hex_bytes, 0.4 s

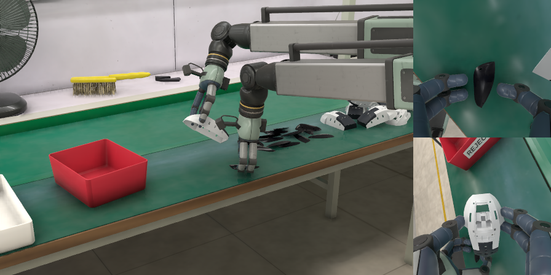R -21 443 1274, -28 78 -55, -27 49 83, 50, tips 0 -34 145, 12 35 146, -12 33 146. L 89 549 1222, -10 99 11, -4 -12 99, 38, tips 0 28 129, 12 -27 131, -12 -27 131. Camera 1306, 0 36 93, 100 1 0

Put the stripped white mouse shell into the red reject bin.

81A7F080D7E4819807B7E8008008008008008008008008008CC7C554D80A7FC7DEB28800800800800800800800800800
